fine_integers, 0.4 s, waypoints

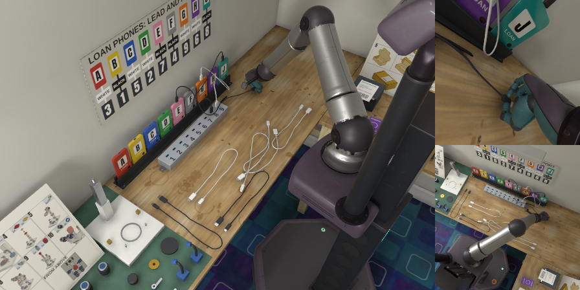R 607 -257 8, -7 -25 -97, 97 -25 0, 4, tips 18 33 106, 19 60 108, 7 44 65, -10 42 58, -21 41 53. Base. Camera -175 811 1168, 45 -47 -76, -72 -69 0
60720,-25697,819,23462,18118,-3124,433,1774,3273,10627,1862,5978,10769,660,4434,6504,-967,4164,5793,-2143,4052,5258,0,0,0

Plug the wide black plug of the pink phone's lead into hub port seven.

54685,-23216,1745,23552,18033,-3150,0,1783,3531,10499,1920,5588,10605,662,4444,6506,-974,4187,5789,-2093,4004,5279,1,-1,0
